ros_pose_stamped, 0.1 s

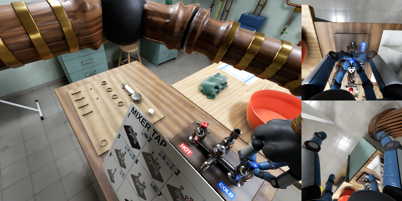R 559 -416 322, 0 0 -100, 0 100 0, 195, tips 0 -110 179, 109 0 179, 0 109 179, -109 0 179. L 799 49 155, 0 0 -100, -50 -86 0, 20, tips 0 19 179, 19 0 179, 0 -20 179, -21 -1 179. Base. Camera 439 43 569, 32 62 -71, 91 -41 4
right_pose: {position: {x: 0.5585, y: -0.4163, z: 0.3219}, orientation: {x: 0.000, y: -1.000, z: 0.001, w: 0.001}}
right_gripper: {position: 0.1954}
right_thumb: {thumb_x: 0.0000, thumb_y: -0.1096, thumb_z: 0.1789}
right_index: {index_x: 0.1094, index_y: 0.0000, index_z: 0.1790}
right_middle: {middle_x: 0.0000, middle_y: 0.1094, middle_z: 0.1790}
right_ring: {ring_x: -0.1094, ring_y: 0.0000, ring_z: 0.1790}
left_pose: {position: {x: 0.7988, y: 0.0493, z: 0.1551}, orientation: {x: -0.966, y: 0.260, z: 0.000, w: 0.001}}
left_gripper: {position: 0.0200}
left_thumb: {thumb_x: 0.0000, thumb_y: 0.0193, thumb_z: 0.1788}
left_index: {index_x: 0.0190, index_y: -0.0001, index_z: 0.1788}
left_middle: {middle_x: -0.0001, middle_y: -0.0203, middle_z: 0.1787}
left_ring: {ring_x: -0.0206, ring_y: -0.0008, ring_z: 0.1788}
base: {forward: 0.0000, left: 0.0000, turn_left: 0.000}

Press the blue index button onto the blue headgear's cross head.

right_pose: {position: {x: 0.5578, y: -0.4163, z: 0.3224}, orientation: {x: 0.000, y: -1.000, z: 0.001, w: 0.001}}
left_pose: {position: {x: 0.7944, y: 0.0597, z: 0.1770}, orientation: {x: -0.966, y: 0.260, z: 0.000, w: 0.001}}
left_gripper: {position: 0.0310}
left_thumb: {thumb_x: 0.0000, thumb_y: 0.0273, thumb_z: 0.1788}
left_index: {index_x: 0.0270, index_y: -0.0001, index_z: 0.1788}
left_middle: {middle_x: -0.0001, middle_y: -0.0273, middle_z: 0.1787}
left_ring: {ring_x: -0.0286, ring_y: -0.0008, ring_z: 0.1787}
base: {forward: 0.0000, left: 0.0001, turn_left: 0.000}
